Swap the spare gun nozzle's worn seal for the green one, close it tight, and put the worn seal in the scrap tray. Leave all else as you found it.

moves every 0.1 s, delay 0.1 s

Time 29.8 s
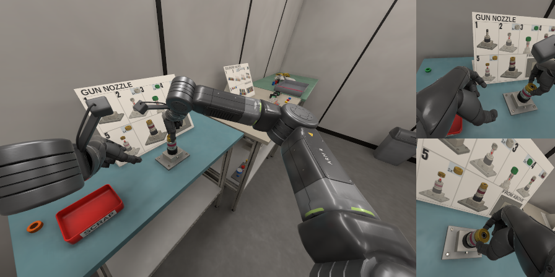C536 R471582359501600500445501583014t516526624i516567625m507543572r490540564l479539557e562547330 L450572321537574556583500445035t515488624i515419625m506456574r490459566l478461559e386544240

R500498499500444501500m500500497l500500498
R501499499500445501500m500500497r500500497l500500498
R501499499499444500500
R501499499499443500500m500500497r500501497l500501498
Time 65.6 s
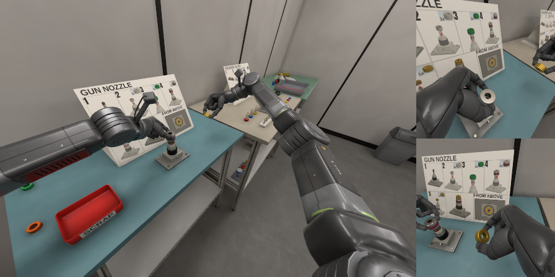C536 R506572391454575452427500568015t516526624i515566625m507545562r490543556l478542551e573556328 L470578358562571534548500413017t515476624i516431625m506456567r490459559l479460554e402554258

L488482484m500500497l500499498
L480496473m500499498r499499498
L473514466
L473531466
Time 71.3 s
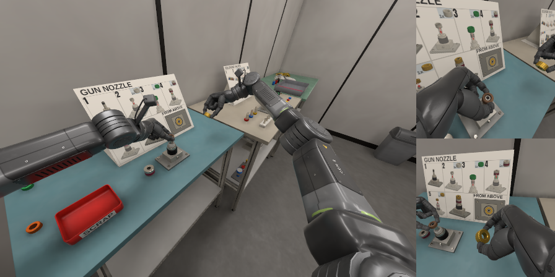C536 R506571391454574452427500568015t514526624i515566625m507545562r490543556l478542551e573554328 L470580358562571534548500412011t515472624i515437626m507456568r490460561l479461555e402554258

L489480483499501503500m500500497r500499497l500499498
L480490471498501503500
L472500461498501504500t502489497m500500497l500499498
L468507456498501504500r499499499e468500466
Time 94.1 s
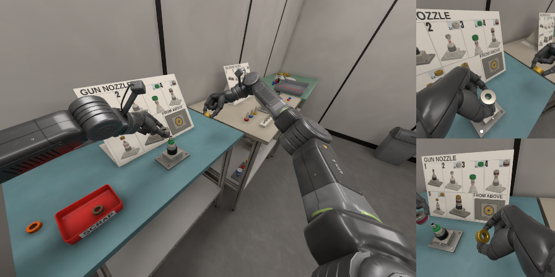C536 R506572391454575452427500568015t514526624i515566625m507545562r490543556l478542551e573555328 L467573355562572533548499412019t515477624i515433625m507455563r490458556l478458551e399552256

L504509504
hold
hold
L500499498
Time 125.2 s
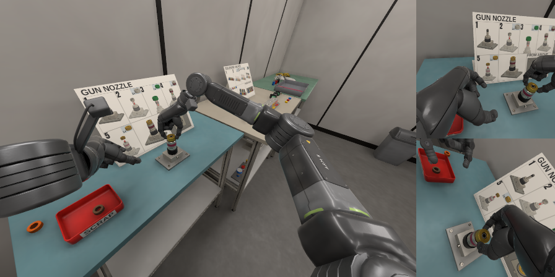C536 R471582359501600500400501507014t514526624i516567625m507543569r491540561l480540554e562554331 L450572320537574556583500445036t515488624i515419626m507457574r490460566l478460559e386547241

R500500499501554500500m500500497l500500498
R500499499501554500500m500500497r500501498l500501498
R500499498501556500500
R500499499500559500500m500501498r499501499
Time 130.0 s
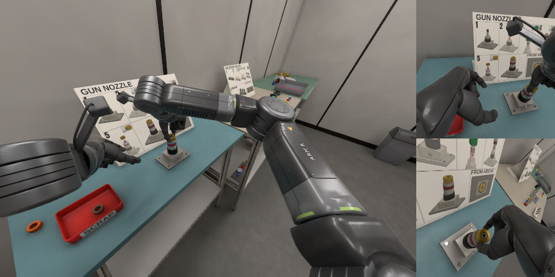C536 R471582358500600500522500598015t515526624i515567626m506545563r490543556l478542551e544542330 L450571320537574556583500445036t515488624i515419626m507457574r490460566l478460559e386547240

R501499499500494500500t500498500i500501500
R500499499500476500500i500502500e521501501
R500499499499455500500t500498500i500502500
R501499499500441500500t500496500i500504500e549509500
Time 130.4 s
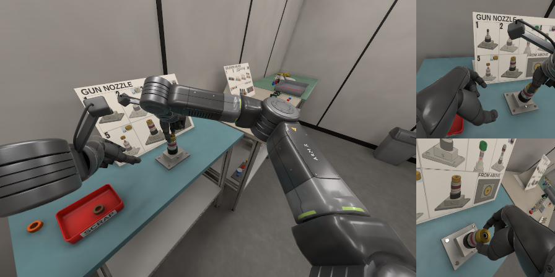C536 R471582359501600500501500600018t515524624i515570626m506545563r490543556l478542551e548543331 L450572320537574556583500445036t515488624i515419626m507457574r490460566l478460559e387547241

R502499499500438500500i500503500m500500502r500499501l500499501
R501498499500439501500m500499503r500499502
R500498499500443501500m500499506r500497503l501497503
R500498500500445501500m500500506r500499506l500499504
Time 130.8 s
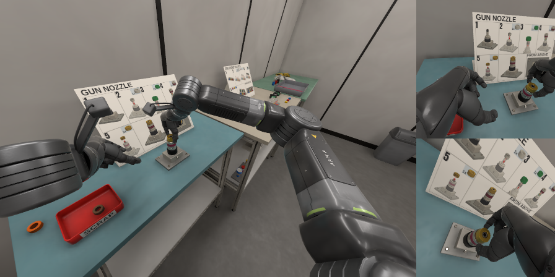C536 R471582358501600500429501571023t515521624i515573626m506544565r490542557l478541552e563547330 L450572321537574556583500445036t515488624i515419626m507457574r490460566l478460559e386547241

R500499500500445501500m500500506r500499504l501499503
R500498500500445501500m500500505r500500503l500500502e488512503
R499499499500445501500r500500502l500501503
R499498499500443501500t500504500i500495500m500500503r500500504l501499505
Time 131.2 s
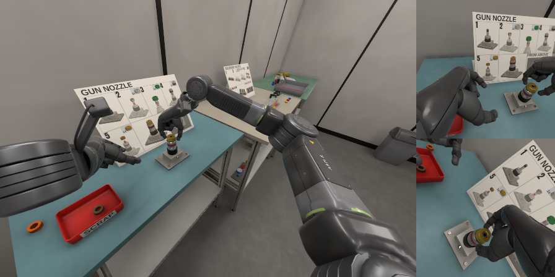C536 R471582359501600500400501506023t515521624i515573626m506544572r490540562l478540555e565553331 L450572321537574556583500445036t515488624i515419626m507457574r490460566l478460559e386547241

R500499499500440500500t500505500i500494500r500500504l501499504
R500499499500445501500i500494500
R499499498500466500500t500504500
R500498498500488500500t500504500i500499499
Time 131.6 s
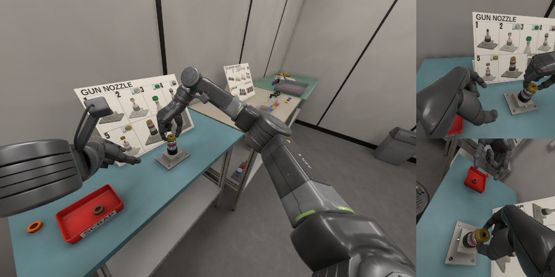C536 R471582359499600500422499437017t515525624i515569626m506543574r490540566l479539560e548555332 L450572320537574556583500445036t515488624i515419626m507457574r490460566l478460559e386547240

Ri501495499
R501498499500509500500t501509498i502490498m500500497r500500498l500501498e510499500
R500499499500530499500t502513496i502484496r500500497l501500497
R501499499500549499500t502514496m500500497
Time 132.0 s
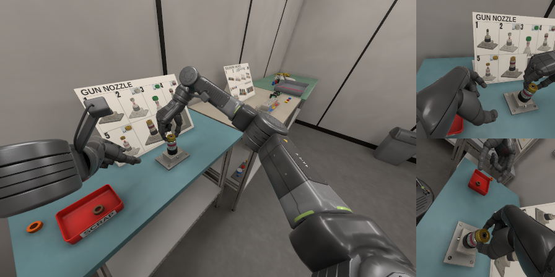C536 R471582359500600500420500439015t514526625i516568625m506544573r490540565l479539559e545554332 L450572320537574556583500445036t515488624i515419626m507457574r490460566l478460559e386547240

R502499499501558500500t502515496i501485496m500500497r500500497l501500497e552498497
R501499499501559501500m500500497r500500497
R501498499501557501500m500500497l500500498
R500499499500554501500m500500497r500500497l500500498
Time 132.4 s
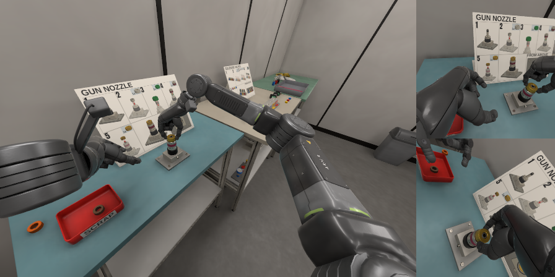C536 R471582359501600500400501509014t515527624i515567625m506544569r491540561l479539555e563554331 L450572320537574556583500445036t515488624i515419626m507457574r490460566l478460559e386547241

R500499499500553500500
R500499498500554500500m500500497r500500497l500501498e491491501
R500499498501555500500
R500499499501559500500m500500497r499501498l500501498
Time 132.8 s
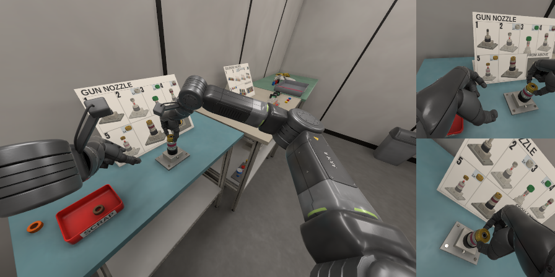C536 R471582359500600499430501572014t515527624i515567625m506544566r491540558l479540553e566549330 L450572320537574556583500445036t515488624i515419626m507457574r490460566l478460559e386547240

R500499499501561499500e458481501
R500499499500563499500
R500498499501554499500t501508498i501491498m500501500
R500499499501533499500t500502500i500499500m500500501
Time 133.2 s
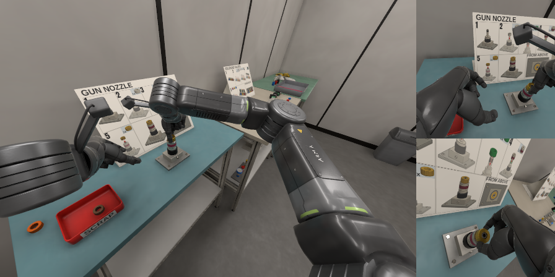C536 R471582359499600499503501600014t515527624i515567625m506544563r490541557l479540552e552544331 L450572321537574556583500445036t515488624i515419626m507457574r490460566l478460559e386547241

R500498499500511499500t500499500i500501500l500500501
R501499499500500499500t501499500i500502500
R501499499500489500500t501499500i500502500
R501499499500469500500t501498500i500502500r501500500e527500501
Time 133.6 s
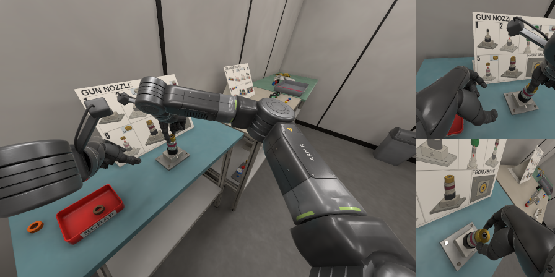C536 R471582359500600500519500598017t514524624i515569626m506544564r490541557l478541552e545543330 L450572321537574556583500445036t515488624i515419626m507457574r490460566l478460559e386547241

R501499499500450500500t500496500i500504500m500500503r500500502l500500502
R501498499500439500500m500500506r500498503l501499504
R501499499500438500500m500500506r500499506l500499503
R501498499500440501500m500500506r500500504l500500503
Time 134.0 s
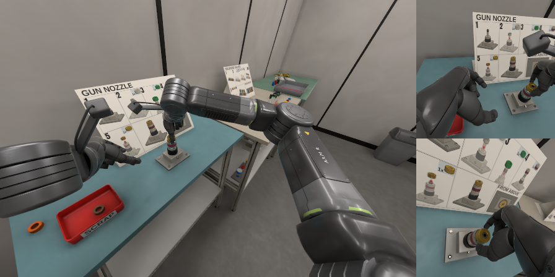C536 R471583359501600500456501590022t515521624i515573626m506543568r490540560l478540555e558545331 L450572321537574556583500445036t515488624i515419626m507457574r490460566l478460559e386547241

R500499499500444501500m500499503r500500503l500500503e522513498
R500499499500445501500m500500502r500500502l500500502
R499498500500445501500m500500502r500500502l500500502
R500498500500445501500r500500502
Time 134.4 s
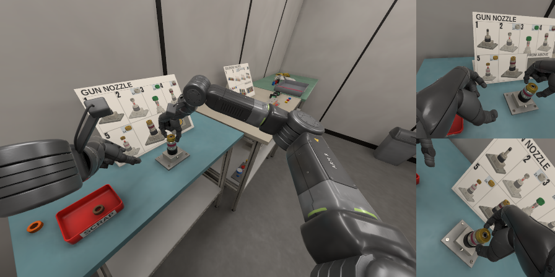C536 R471582359501600500407501536023t514521624i515574626m506543573r490540564l478540558e567550330 L450572321537574556583500445036t515488624i515419626m507457574r490460566l478460559e386547241

R500498499500443501500l501500501
R500499499500441501500t500505500i500494500r500500501l501499501
R499499499500439500500
R499499498500451500500i500493500
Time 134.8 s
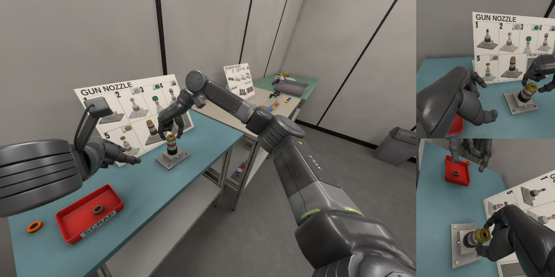C536 R471582359500600500407500462020t515523624i515571626m507543574r490540566l479539559e557555332 L450572321537574556583500445036t515488624i515419626m507457574r490460566l478460559e386547241

R499499497500473500500t500504500i500498500
Rt501501500i501497499
R501498499501501500500t501507498i501493498m500501499r500501499l500500499
R501498499501515499500t501510497i501489497m500500497r500500497l500500497e516498501
